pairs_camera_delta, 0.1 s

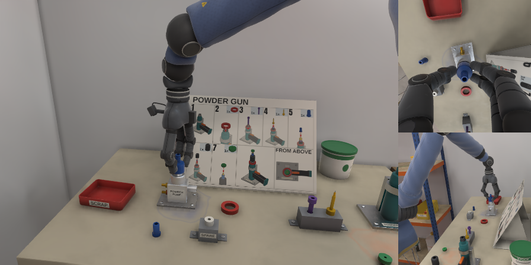R -60 82 764, -3 94 35, 36 -32 88, 27, tips 0 -28 177, 15 20 178, -15 23 179. Base. Camera 468, 3 -94 -35

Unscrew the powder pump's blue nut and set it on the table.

position x=+0 y=-3 z=-2 rotation rx=-0.2 ry=+0.0 rz=+0.1 grip=+5 thumb thumb_x=+0 thumb_y=-3 thumb_z=+0 index index_x=+0 index_y=+3 index_z=+0 middle middle_x=+0 middle_y=+3 middle_z=+0 | base forward=+0 left=+0 turn_left=+0.0
